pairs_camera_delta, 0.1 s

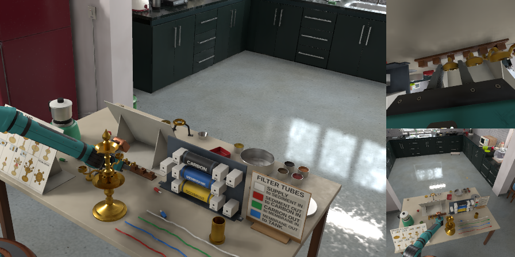R -324 177 2034, 42 25 87, -82 -30 48, 35. Base. Camera 1173, 5 -89 -46

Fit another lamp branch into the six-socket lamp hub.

position x=+1 y=-22 z=-12 rotation rx=+0.2 ry=+1.1 rz=+1.1 grip=-35 | base forward=+0 left=+0 turn_left=+0.0
